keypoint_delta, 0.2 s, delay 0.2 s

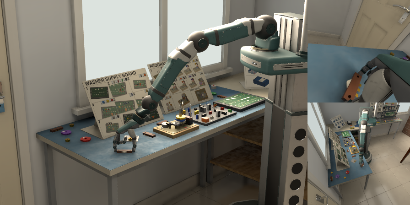R -137 829 1897, -1 96 -27, -100 0 3, 44, tips 15 7 124, 15 88 126, 7 44 71. Base. Camera 1625, 0 31 95, 100 1 0

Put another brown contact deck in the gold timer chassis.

R512508521472484448484484472t500501500i500498500m500500500 B500500500
